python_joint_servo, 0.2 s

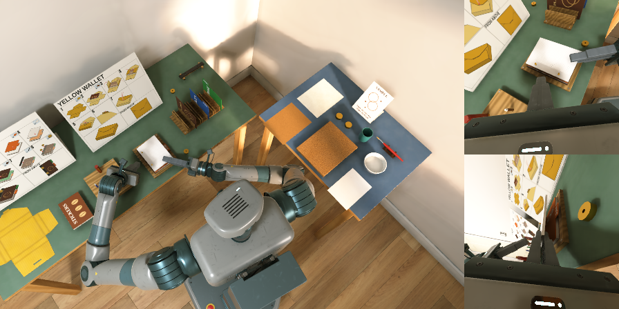R joints 21 25 -60 107 -31 -18 -36, 582 78 40, 69 72 -7, 3 -13 -99, 5. L joints 24 41 -24 121 -126 77 -1, 600 207 81, 47 -45 -76, -69 -72 0, 0. Torso joints 695. Base. Camera -106 152 1628, 33 -21 -92, -48 -88 3
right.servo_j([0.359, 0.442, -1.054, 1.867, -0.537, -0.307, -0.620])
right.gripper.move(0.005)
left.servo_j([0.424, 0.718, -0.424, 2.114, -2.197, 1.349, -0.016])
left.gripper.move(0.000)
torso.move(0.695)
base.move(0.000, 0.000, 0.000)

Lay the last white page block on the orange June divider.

right.servo_j([0.364, 0.444, -1.059, 1.867, -0.534, -0.310, -0.621])
right.gripper.move(0.000)
